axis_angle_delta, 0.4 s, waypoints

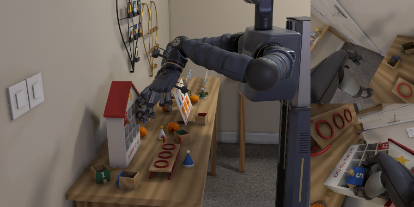R 553 2 145, 57 -14 -81, 25 97 1, 45, tips 15 16 124, 23 76 126, 6 76 125, -10 42 56, -22 41 51. L 501 339 268, 0 0 -100, -70 -71 0, 72, tips 15 -3 124, 24 -90 125, 7 -90 125, -10 -40 66, -21 -39 59. Base. Camera 593 1575 667, -6 -96 -29, -100 7 -4

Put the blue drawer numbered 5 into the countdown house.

right position: 0.0 0.0 0.0; rotation: -0.19 -0.98 0.06 0.1; gripper: 4.7; thumb: 0.0 -0.2 0.0; index: 0.0 0.2 0.0; middle: 0.0 0.2 0.0; ring: 0.0 0.0 0.0; little: 0.1 -0.1 0.1
left position: 0.0 0.0 0.0; thumb: 0.0 0.0 0.0; index: 0.0 0.0 0.0; middle: 0.0 0.0 0.0; ring: 0.0 0.0 0.0; little: 0.0 0.0 0.0
base: 0.0 0.0 0.0
